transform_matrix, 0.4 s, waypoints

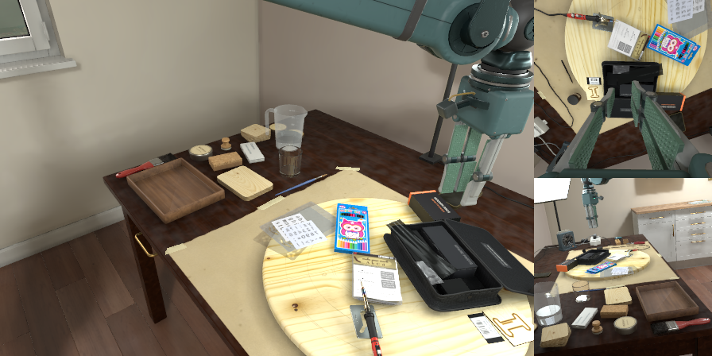R 1170 257 279, 0 0 -100, -26 96 0, 36. Camera 849 -392 684, -9 84 -53, 99 10 0
matrix: -0.964 -0.265 -0.002 1.170 -0.265 0.964 -0.005 0.257 0.003 -0.004 -1.000 0.279; gripper: 0.036

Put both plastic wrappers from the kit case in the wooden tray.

matrix: -0.964 -0.264 -0.002 1.170 -0.264 0.964 -0.005 0.257 0.003 -0.004 -1.000 0.179
